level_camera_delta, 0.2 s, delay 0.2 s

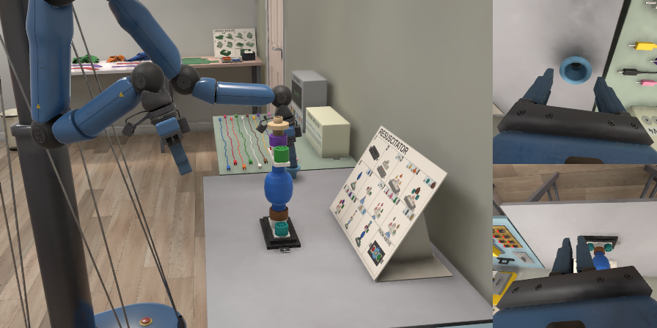R -157 392 1110, 32 94 -10, -19 17 97, 12. L 143 554 1632, 17 99 -1, 6 0 100, 72. Base. Camera 623, -1 33 94, 100 3 0

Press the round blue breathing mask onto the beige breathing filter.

R500500500 L500504500500500500500 B500500500
